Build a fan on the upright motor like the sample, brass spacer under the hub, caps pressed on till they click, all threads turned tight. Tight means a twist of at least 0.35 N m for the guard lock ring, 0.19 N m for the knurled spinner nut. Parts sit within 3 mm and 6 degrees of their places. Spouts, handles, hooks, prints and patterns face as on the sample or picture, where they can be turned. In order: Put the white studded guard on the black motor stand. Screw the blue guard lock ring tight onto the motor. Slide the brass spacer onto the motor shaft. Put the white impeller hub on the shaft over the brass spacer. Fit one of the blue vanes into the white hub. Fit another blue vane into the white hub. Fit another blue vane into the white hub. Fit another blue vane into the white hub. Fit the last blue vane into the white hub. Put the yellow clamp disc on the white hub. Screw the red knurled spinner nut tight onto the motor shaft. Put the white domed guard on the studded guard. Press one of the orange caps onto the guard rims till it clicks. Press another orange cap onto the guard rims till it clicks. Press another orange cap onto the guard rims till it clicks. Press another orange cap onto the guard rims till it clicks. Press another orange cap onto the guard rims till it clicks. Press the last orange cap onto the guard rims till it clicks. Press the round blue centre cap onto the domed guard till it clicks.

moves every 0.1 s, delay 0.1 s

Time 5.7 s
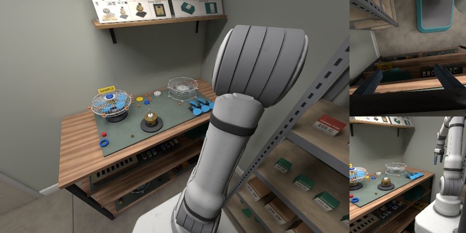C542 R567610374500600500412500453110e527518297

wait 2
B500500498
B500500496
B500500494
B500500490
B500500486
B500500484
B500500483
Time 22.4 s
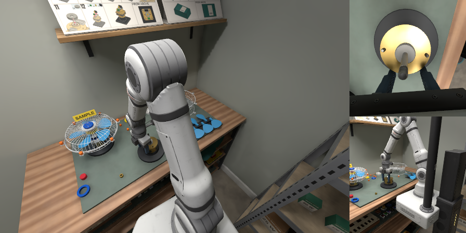C542 R456658357500600500573500432056e491526311

R496477495
R500465500
R507459507
R512460513
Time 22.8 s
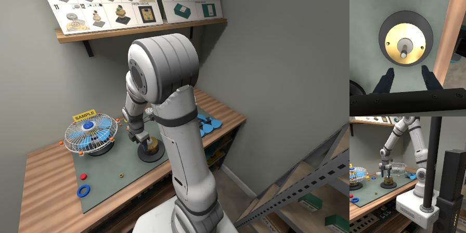C542 R456646356500600500573500432058e495522305

R515466517
R517473519
R515481516
R510487511
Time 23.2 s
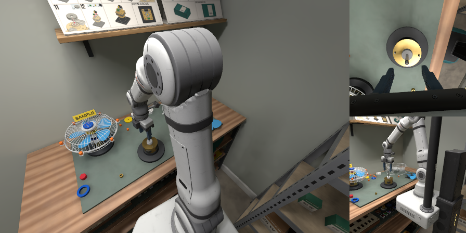C542 R462633363500600500573500432058e502520299

R505494505
hold
R500500500
hold
R501500502501501500464
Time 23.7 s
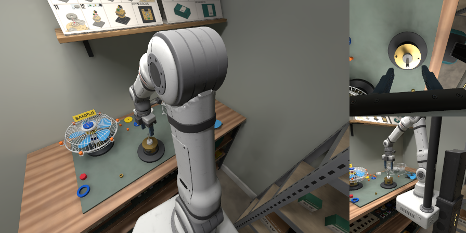C542 R464630365500600500573500432058e503519299

R504501510502505501500
R507502521503511503500
R512504537506520505500
R517505549509527505500
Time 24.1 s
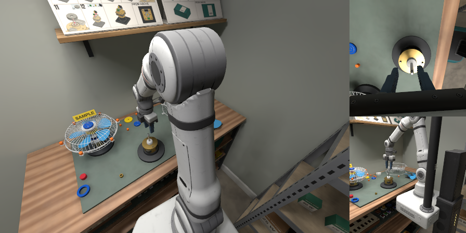C542 R466631372497600503564504424035e503520301

R520506558511532505500
R522506564513534505500
R523507567514536504500
R523507567515537502500
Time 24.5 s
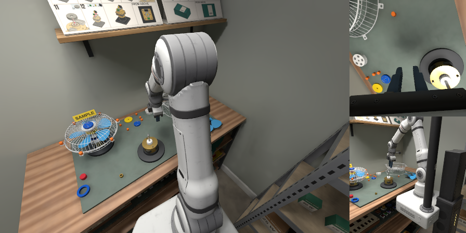C542 R475634397496598522522522405022e504523310

R523507567515537499500
R522507566515535497500
R520509560513531497500
R517511550510525497500
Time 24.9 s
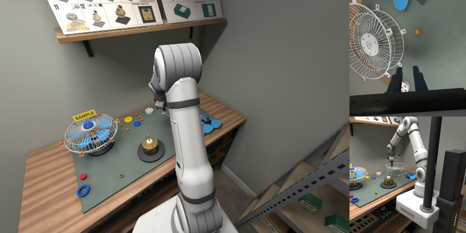C542 R485637425513591539473541413022e501530326

R513513533506515497500
R507514518503506498500
R503509507
R501503501501500500500
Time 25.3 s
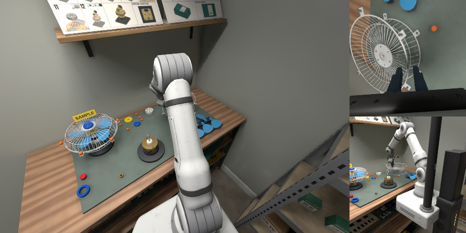C542 R490643437524588542459548423022e498539338

hold
hold
R502507504
R505515507
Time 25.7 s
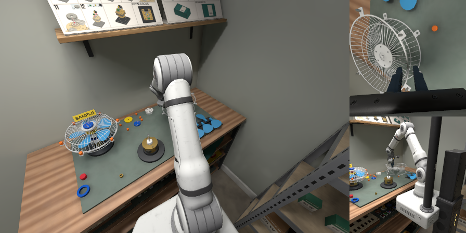C542 R490643437524587543459549423022e498539338

R506520510
R506520510
R505517508
R504512505
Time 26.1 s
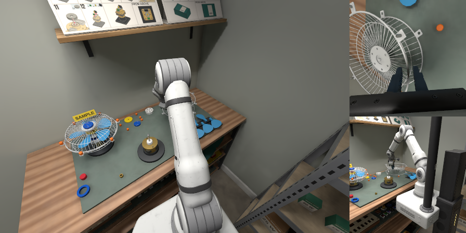C542 R492652441524587542459548423022e498544343

hold
R500501501
hold
R500500500500500500478
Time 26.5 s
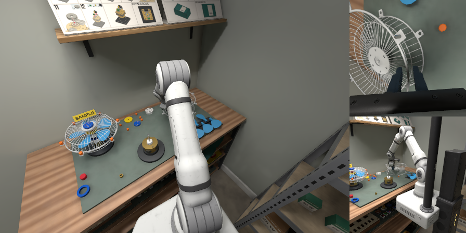C542 R493654443524587542459549423022e498546346

hold
hold
hold
hold
